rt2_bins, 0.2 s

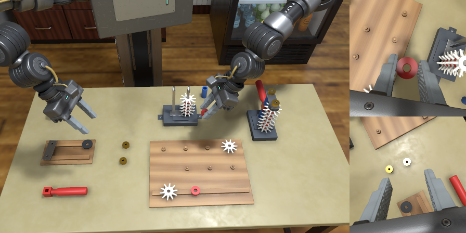R 485 -263 998, 24 43 -87, 87 -50 0, 47. L 498 102 937, -5 -50 -87, -99 11 0, 29. Base. Camera 1020 -176 1672, -57 19 -80, 29 96 2

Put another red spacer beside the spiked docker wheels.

0 128 128 128 128 128 128 146 95 124 141 126 128 105 255 128 128 128
